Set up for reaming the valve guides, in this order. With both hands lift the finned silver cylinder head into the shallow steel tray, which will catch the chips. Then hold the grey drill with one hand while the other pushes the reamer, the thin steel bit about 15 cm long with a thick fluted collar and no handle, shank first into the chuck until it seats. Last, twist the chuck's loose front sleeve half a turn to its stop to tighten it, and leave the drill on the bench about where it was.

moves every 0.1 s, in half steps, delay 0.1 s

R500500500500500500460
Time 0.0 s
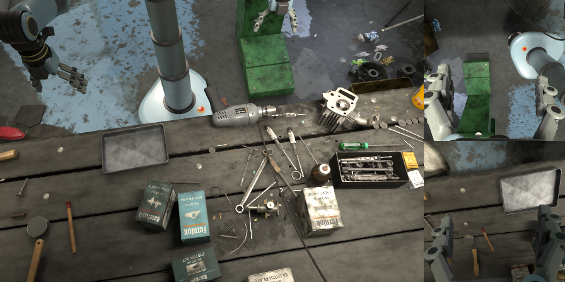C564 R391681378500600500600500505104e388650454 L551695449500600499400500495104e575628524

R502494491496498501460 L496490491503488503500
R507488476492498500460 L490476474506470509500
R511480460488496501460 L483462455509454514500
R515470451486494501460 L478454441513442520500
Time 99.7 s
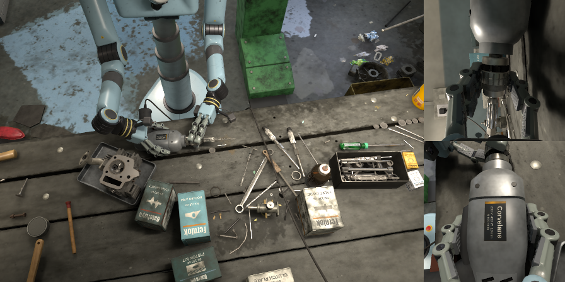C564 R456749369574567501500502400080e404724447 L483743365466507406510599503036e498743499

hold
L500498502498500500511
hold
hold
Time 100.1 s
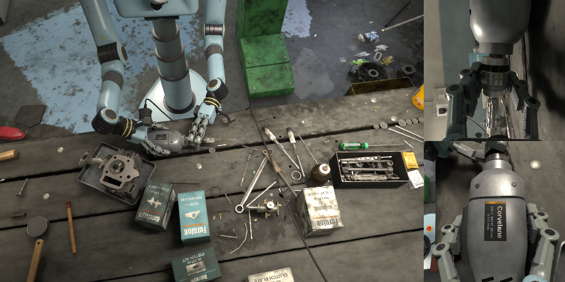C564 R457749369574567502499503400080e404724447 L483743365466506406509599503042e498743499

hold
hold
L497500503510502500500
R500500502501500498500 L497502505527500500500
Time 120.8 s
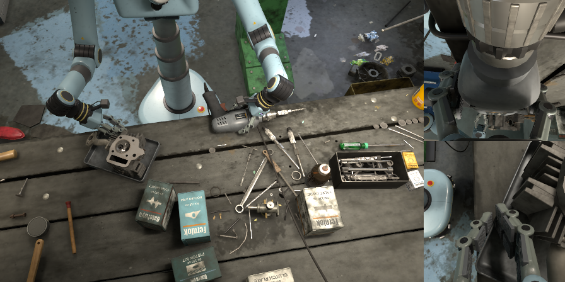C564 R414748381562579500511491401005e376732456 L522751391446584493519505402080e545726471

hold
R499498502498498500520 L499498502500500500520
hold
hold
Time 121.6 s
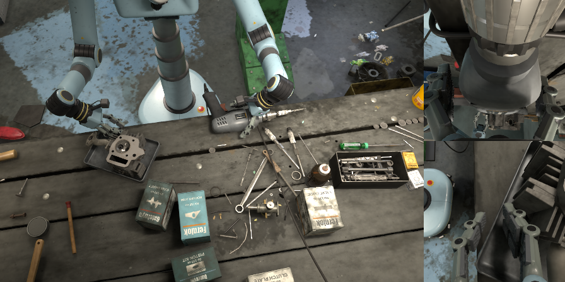C564 R414748381562579500512491401026e376732456 L522751391445584494519505402104e545726471

R470428497492512502500 L519474504
R481408490482526504500 L526462504
R490408465481530508500 L531452503498500500500
R491422434488530509500 L533448502
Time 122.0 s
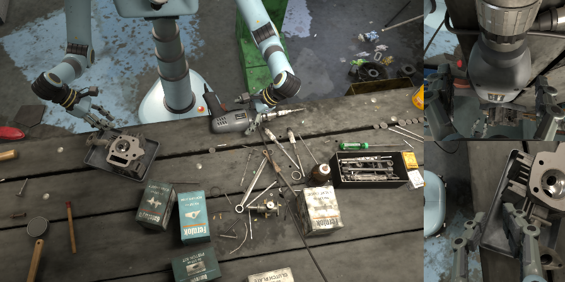C564 R408731380559580487501483401026e370730455 L527744392446584496519508402104e549723469

R487448409495526514500 L532450505498500500500
R476474397500524518500 L531450511
R464498399506522527500 L531456519
R453520406514522536500 L531466526
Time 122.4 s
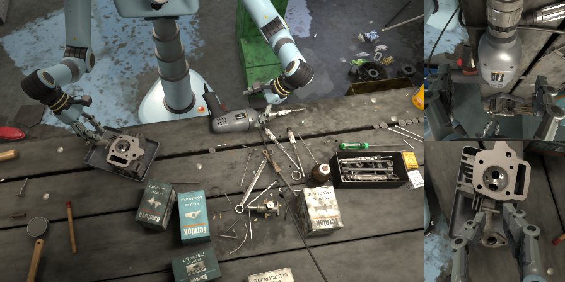C564 R404722360545585475485480403026e375721442 L534733394446584495519506402104e557717470

R462540427521522538500 L527474529
R480552451526520539500 L522476526
R498556474527516537500 L520480524502500501500
R509550488524512531500 L518484523
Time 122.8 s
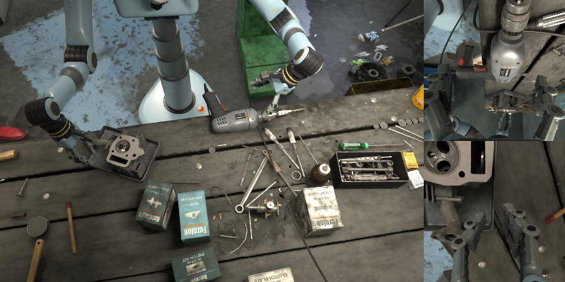C564 R398731346518598487474492404026e384707428 L539728399446584495519507402104e565712475

R512542497518510525500 L514486517
R508532500513508520500 L509488514
R504518501507504513500 L504492509
hold
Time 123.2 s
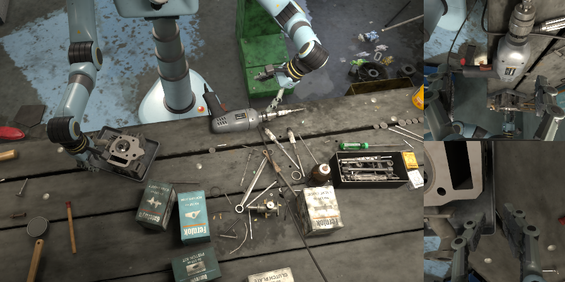C564 R400740345501600500468500405026e393699423 L542725403445584496519507402104e570708479

R500502500
hold
hold
R500514502
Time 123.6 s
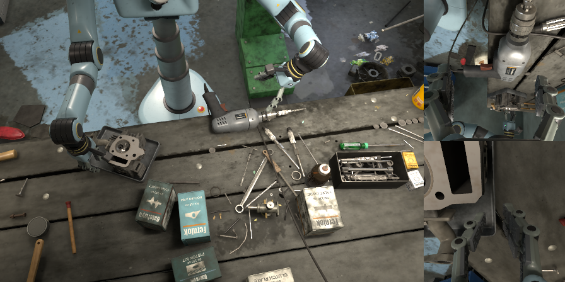C564 R400740344500600500468500405026e394698423 L542725403445583496519508402104e571708479

R500532502
R500542500
R500538500
R498530500
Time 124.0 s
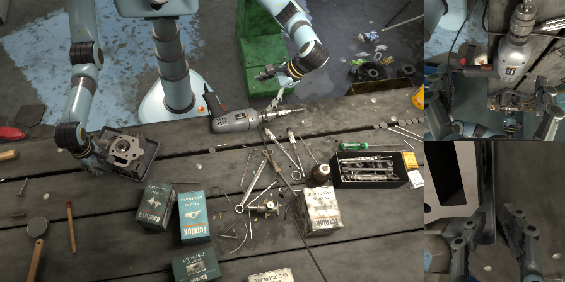C564 R400747344500600500468500405026e394699424 L542725403445583496519508402104e571708479

R499522502
R500512500
hold
hold
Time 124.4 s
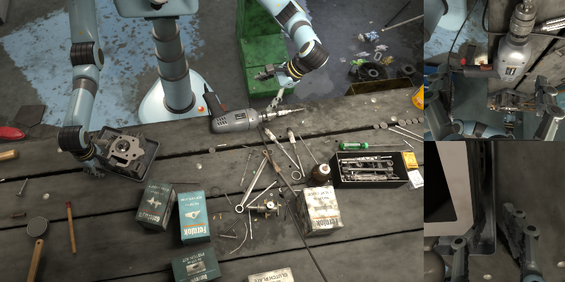C564 R400751344500600500468500405026e393700424 L542725403445583496519508402104e571708479

R500498502500500500474
hold
hold
hold
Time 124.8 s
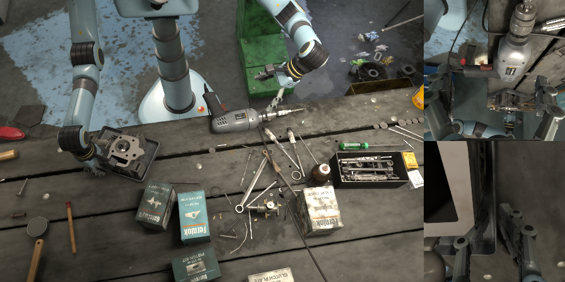C564 R400751344500600500468500405005e394700424 L542725403445583496519508402104e571708479

hold
hold
hold
hold
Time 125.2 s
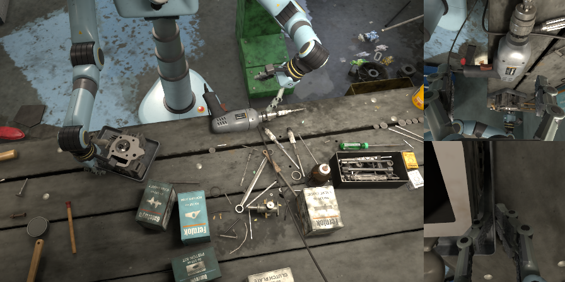C564 R400751344500600500467500405003e394700424 L542725403445583496519508402104e571708479

R506498499500492500500
R514498497500486500500
R523498495500480498500
R528498496500476498500
R530498497500472500500
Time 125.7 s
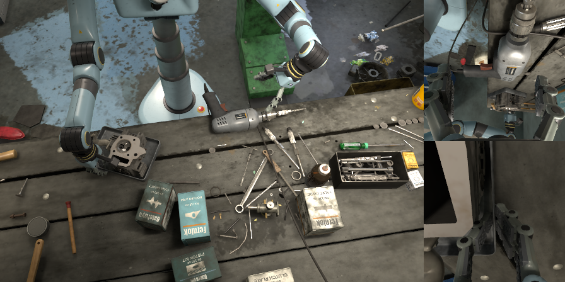C564 R402751343500600500475500403004e395698423 L542725403445583496519508402104e571708479

R532498497500472500500
R532498497500472498500
R533498499501474498500
R533498499501474498500
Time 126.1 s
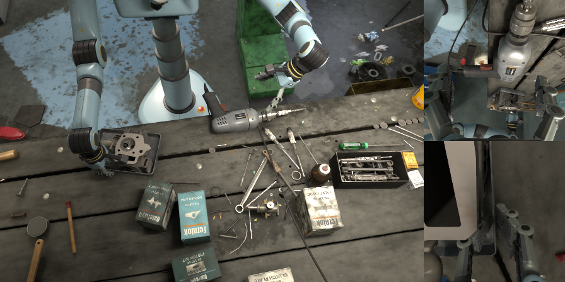C564 R407751342499600500490499401004e398696422 L542725403445583496519508402104e571708479

R533496499500472498500
R531496499500474498500
R529496501500476500500
R525496500500480500500 L500498502
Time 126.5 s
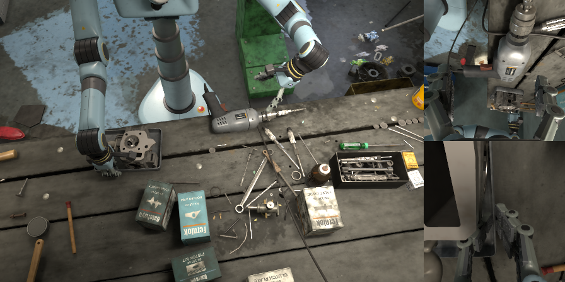C564 R413751342500600500506500400004e401692421 L542725403445583496519508402104e571708479

R519496502500484498500
hold
R504496501
hold
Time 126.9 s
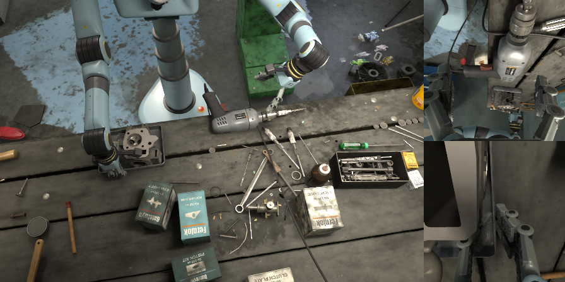C564 R417751342500600499515499401003e403691421 L542725403445583496519508402104e571708479

hold
R502496501502498500516
hold
hold
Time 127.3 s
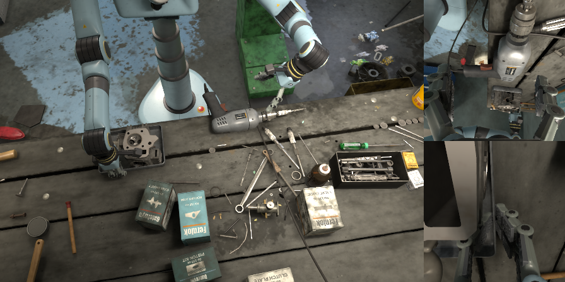C564 R417751342500600500515500401007e403690420 L542725403445583496519508402104e571708479

hold
R498486500
R498460500
R500436500
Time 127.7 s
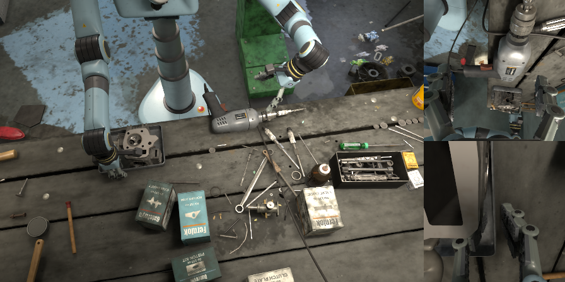C564 R417749342500600500516500401022e403690420 L542725403445583496519508402104e571708479

R500422500
R496416501
R490418502500498502500
R484428502501498504500
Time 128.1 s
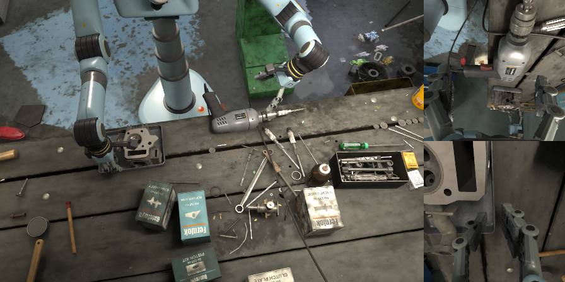C564 R417734342500600500516500401022e403688420 L542725403445583496519508402104e571708479

R475440500504496507500
R473454500504496507540
R475466500503496505540
R482480500503498503540
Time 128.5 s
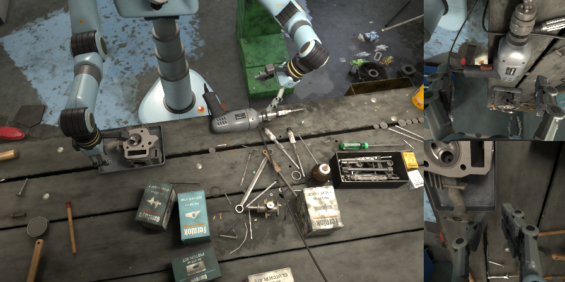C564 R412720342495600501519502402028e402682417 L542725403445583496519508402104e571708479

R492490500501500504540
R499498502500500502540
R500500502500500500540
R500500500500500500529
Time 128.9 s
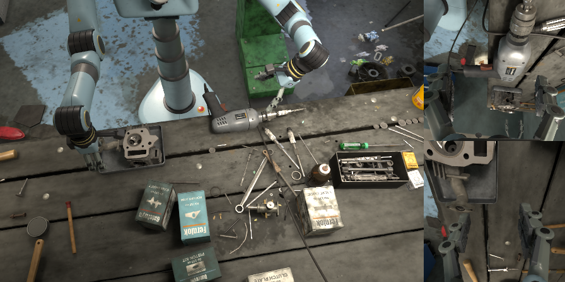C564 R410718342494600502520503402075e402681417 L542725403445583496519508402104e571708479

R500500500
hold
hold
hold
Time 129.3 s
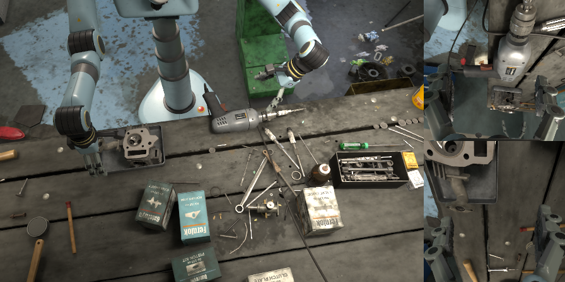C564 R410718342493600502520503402104e402681417 L542725403445583496519508402104e571708479

hold
hold
hold
hold
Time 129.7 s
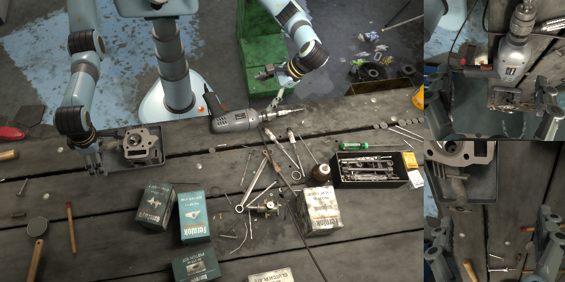C564 R410718342493600502520503402104e402681417 L542725403445583496519508402104e571708479

hold
hold
hold
hold
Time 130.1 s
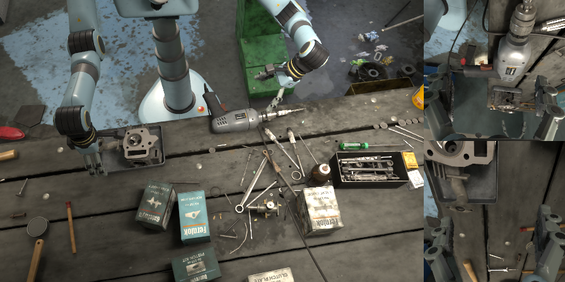C564 R410718342494600502520503402104e402681417 L542725403445583496519508402104e571708479

done
